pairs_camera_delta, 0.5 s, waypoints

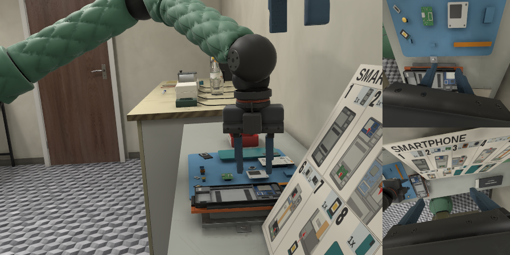R 111 -118 365, 6 97 22, 4 21 -98, 110. L 124 77 665, 6 97 22, 97 -1 -23, 44. Camera 1147, -6 -97 -22

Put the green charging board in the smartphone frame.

R: position x=+0 y=+0 z=+0 | L: position x=-17 y=-10 z=+44 rotation rx=+2.0 ry=+36.2 rz=+8.3
